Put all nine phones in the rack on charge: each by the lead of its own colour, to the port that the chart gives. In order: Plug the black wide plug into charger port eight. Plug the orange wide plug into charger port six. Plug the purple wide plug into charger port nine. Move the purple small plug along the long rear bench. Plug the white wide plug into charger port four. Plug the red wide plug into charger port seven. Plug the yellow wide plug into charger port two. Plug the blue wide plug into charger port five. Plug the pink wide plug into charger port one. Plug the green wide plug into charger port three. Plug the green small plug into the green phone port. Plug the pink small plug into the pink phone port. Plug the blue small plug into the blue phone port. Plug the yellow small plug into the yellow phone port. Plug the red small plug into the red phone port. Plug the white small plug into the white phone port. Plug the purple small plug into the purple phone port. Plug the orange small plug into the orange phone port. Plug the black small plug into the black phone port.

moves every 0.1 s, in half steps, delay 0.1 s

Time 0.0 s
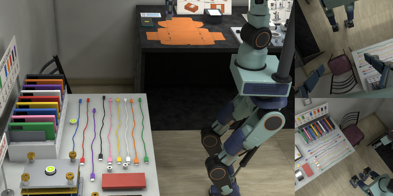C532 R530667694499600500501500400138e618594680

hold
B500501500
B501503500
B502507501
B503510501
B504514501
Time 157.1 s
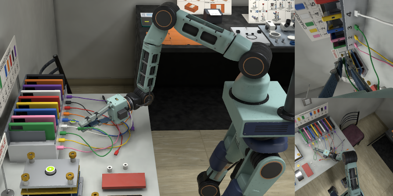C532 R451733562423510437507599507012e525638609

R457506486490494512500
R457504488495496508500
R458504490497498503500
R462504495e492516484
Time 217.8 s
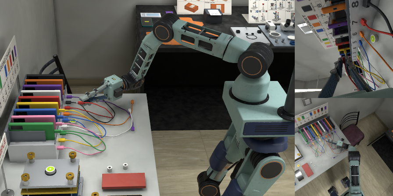C532 R444732605428501431498600502012e527656623

R459508498499504496500
R463506499
R471506498
R482504498
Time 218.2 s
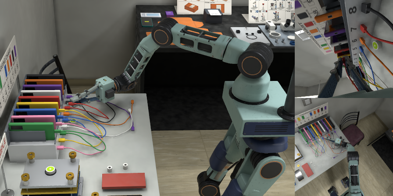C532 R435734605426501433502600500012e526660622

hold
hold
hold
R490498502
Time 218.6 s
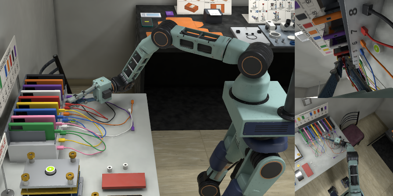C532 R433734605426501433502600500012e526661622

R480498503499500498500
R483500500
R490498495
R493496494
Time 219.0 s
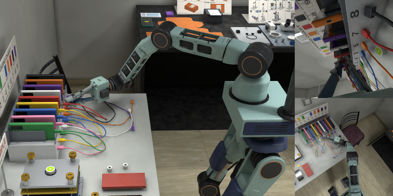C532 R430734605426502433503600500012e526663622

R496498495
R497502497
R496504500
R496502500
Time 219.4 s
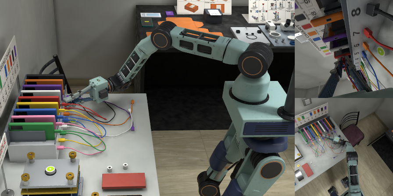C532 R429734604426502433503600500012e525663621

R494500500
R489500500
R482500498
R478500499
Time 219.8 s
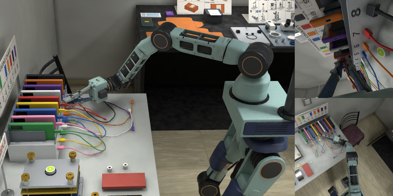C532 R428734604426502432503600500012e525664621

R480502499
R485502499
R487502499
R493502498e495496491
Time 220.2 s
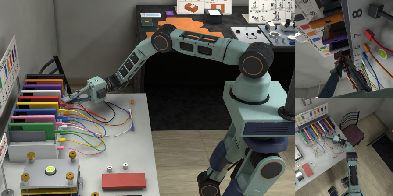C532 R427734604427502432503600499012e525666621

R499500498
hold
R499500498
hold
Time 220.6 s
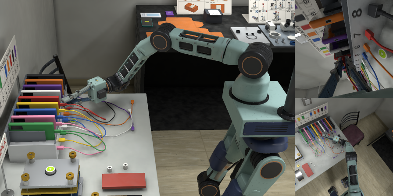C532 R427734604426502433503600500012e525664620

hold
R500502500500500500512
hold
hold
hold
